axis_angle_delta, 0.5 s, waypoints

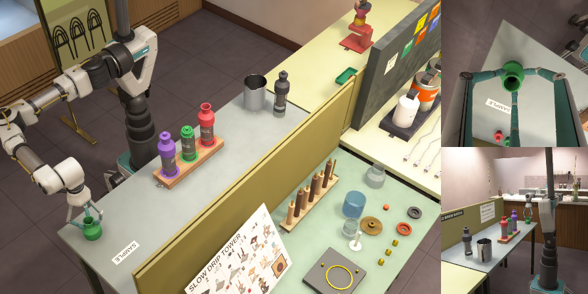R 399 -582 72, 0 0 -100, 1 100 0, 46, tips 0 -29 199, 25 15 199, -25 15 199. Base. Camera 1442 -987 1546, -46 50 -73, 75 67 -1

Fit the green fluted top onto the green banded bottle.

position: 0.5 -0.3 -0.3; gripper: 4.7; thumb: 0.0 -0.1 0.0; index: 0.0 0.0 0.0; middle: -0.1 0.0 0.0
